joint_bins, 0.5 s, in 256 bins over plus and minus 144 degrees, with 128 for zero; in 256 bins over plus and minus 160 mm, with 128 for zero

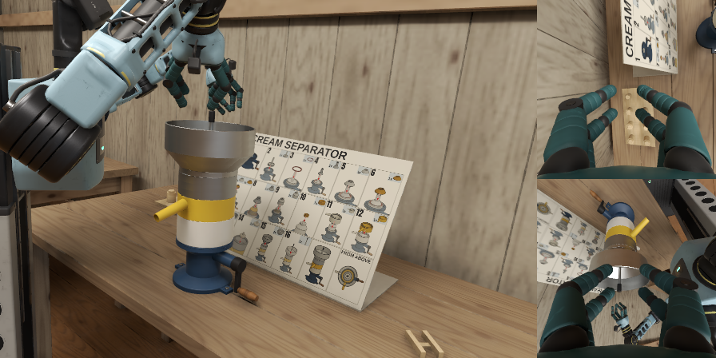R joints 108 90 -56 108 140 -112 -123, 301 -319 444, 11 56 -82, -98 21 1, 34, tips 19 -25 131, 19 25 131, -19 25 131, -19 -25 131. L joints 115 58 -79 104 -79 93 -104, 490 216 394, 39 -20 -90, -84 -48 -26, 25, tips 19 21 131, 19 -21 131, -19 -21 131, -19 21 131. Torso joints 620. Base. Camera 183 -1063 473, 33 92 -22, 94 -32 9

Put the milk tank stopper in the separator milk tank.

128 128 128 128 128 128 128 78 128 128 128 128 128 128 128 128 128 128 128 128 129 130 127 130 123 131 133 59 128 128 128 128 128 128 128 128 128 128 128 128 128 128 128 128
